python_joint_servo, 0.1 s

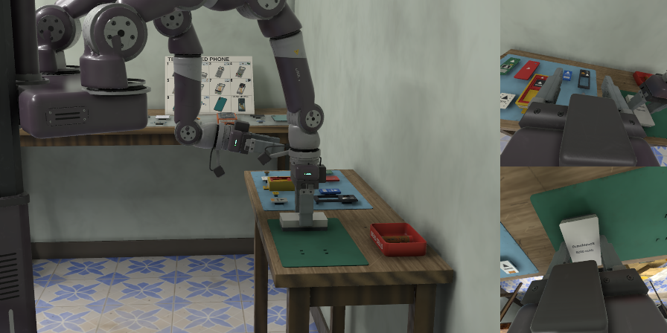R joints 9 57 27 80 -1 16 20, 463 -255 27, 0 -1 -100, -47 -88 0, 57. L joints -27 52 52 77 1 -80 0, 528 -49 144, 88 -44 -19, -45 -89 0, 76. Torso joints 791. Base. Camera -394 -1396 467, 52 83 -22, 85 -53 0
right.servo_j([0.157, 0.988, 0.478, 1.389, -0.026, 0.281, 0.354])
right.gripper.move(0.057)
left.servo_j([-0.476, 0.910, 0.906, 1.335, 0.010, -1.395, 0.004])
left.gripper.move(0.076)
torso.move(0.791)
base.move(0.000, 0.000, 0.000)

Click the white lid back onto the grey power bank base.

right.servo_j([0.158, 0.979, 0.480, 1.397, -0.022, 0.279, 0.349])
right.gripper.move(0.047)
left.servo_j([-0.477, 0.906, 0.909, 1.339, 0.012, -1.399, 0.003])
